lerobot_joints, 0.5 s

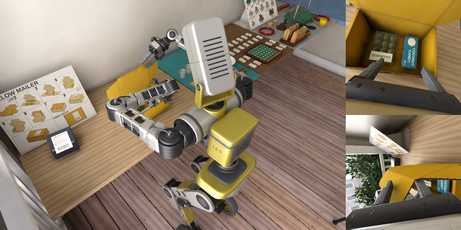R joints 76 33 -52 75 111 -73 32, 556 -62 1031, 11 85 -52, 16 -53 -83, 57. L joints 87 10 -94 111 51 -94 101, 429 -29 865, 58 0 -82, 1 -100 1, 100. Torso joints 315. Base. Camera -350 577 1773, 51 -47 -72, -69 -73 -1
{"right_j1.pos": 76.4, "right_j2.pos": 32.8, "right_j3.pos": -52.0, "right_j4.pos": 75.5, "right_j5.pos": 111.4, "right_j6.pos": -73.1, "right_j7.pos": 32.0, "right_grip.pos": 52, "left_j1.pos": 87.0, "left_j2.pos": 10.4, "left_j3.pos": -93.9, "left_j4.pos": 111.4, "left_j5.pos": 51.1, "left_j6.pos": -93.9, "left_j7.pos": 101.4, "left_grip.pos": 91, "t1.pos": 314.9, "forward.pos": 0.0, "left.pos": 0.0, "turn_left.pos": 0.0}

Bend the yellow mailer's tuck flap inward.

{"right_j1.pos": 62.6, "right_j2.pos": 43.0, "right_j3.pos": -48.5, "right_j4.pos": 97.6, "right_j5.pos": 99.2, "right_j6.pos": -49.9, "right_j7.pos": 12.3, "right_grip.pos": 41, "left_j1.pos": 87.0, "left_j2.pos": 10.3, "left_j3.pos": -94.0, "left_j4.pos": 111.2, "left_j5.pos": 51.3, "left_j6.pos": -93.8, "left_j7.pos": 101.0, "left_grip.pos": 91, "t1.pos": 315.0, "forward.pos": 0.0, "left.pos": 0.0, "turn_left.pos": 0.0}
